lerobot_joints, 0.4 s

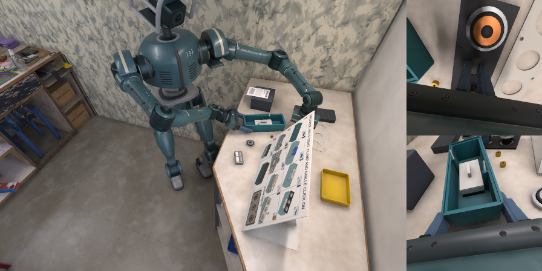R joints 80 -11 -121 96 -2 -42 -79, 330 267 17, 36 81 -46, 91 -41 0, 80. L joints 59 63 -63 77 78 -86 -44, 486 458 12, 0 -1 -100, 81 58 -1, 12. Torso joints 341. Base. Camera 987 -227 830, -63 23 -74, 40 91 -6
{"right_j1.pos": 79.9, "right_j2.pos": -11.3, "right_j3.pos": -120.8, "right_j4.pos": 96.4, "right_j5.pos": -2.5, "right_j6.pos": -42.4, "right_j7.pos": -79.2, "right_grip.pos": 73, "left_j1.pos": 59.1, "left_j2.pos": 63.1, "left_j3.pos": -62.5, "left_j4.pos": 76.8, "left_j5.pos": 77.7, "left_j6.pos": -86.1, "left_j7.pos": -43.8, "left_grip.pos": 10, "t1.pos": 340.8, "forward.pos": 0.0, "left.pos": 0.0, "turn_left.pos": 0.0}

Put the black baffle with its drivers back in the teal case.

{"right_j1.pos": 79.8, "right_j2.pos": -11.3, "right_j3.pos": -120.8, "right_j4.pos": 96.3, "right_j5.pos": -2.7, "right_j6.pos": -42.4, "right_j7.pos": -79.2, "right_grip.pos": 64, "left_j1.pos": 59.4, "left_j2.pos": 63.1, "left_j3.pos": -62.4, "left_j4.pos": 76.8, "left_j5.pos": 77.7, "left_j6.pos": -86.6, "left_j7.pos": -43.8, "left_grip.pos": 19, "t1.pos": 340.6, "forward.pos": 0.1, "left.pos": -0.1, "turn_left.pos": 0.0}
